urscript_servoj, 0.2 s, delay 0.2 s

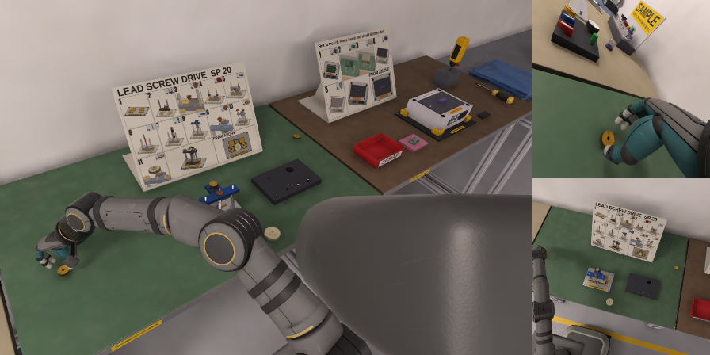R joints -11 55 29 59 -16 35 -14, 603 312 36, 0 0 -100, 71 70 0, 35, tips 12 16 104, 20 63 105, 5 63 105. Torso joints 498. Base. Camera -46 283 788, 57 -49 -66, -59 -80 9
servoj([-0.1844, 0.9582, 0.5011, 1.0347, -0.2764, 0.6063, -0.2429])
rq_move(144)
set_thumb([0.012, 0.016, 0.104])
set_index([0.020, 0.063, 0.105])
set_middle([0.005, 0.063, 0.105])
set_torso([0.498])
set_base([0.000, 0.000, 0.0000])

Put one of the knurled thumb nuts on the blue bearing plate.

servoj([-0.1770, 0.9754, 0.5031, 1.0507, -0.2781, 0.5787, -0.2578])
set_thumb([0.012, 0.015, 0.104])
set_base([0.000, 0.000, 0.0001])
